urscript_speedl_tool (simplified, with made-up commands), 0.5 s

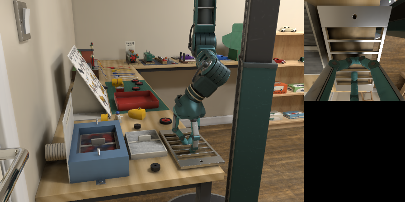R 114 384 766, 0 100 0, 95 0 -30, 19, tips 0 -5 151, 5 3 151, -36 21 152. Base. Camera 401, 0 30 95, 100 0 0

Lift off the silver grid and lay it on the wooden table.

speedl(in_tool([0.000, 0.001, 0.004, 0.00, 0.00, 0.00]), a=5)
rq_move(179)
set_thumb([0.000, -0.087, 0.055])
set_index([0.094, 0.054, 0.087])
set_middle([-0.128, 0.075, 0.053])
set_base([0.000, 0.000, 0.000])
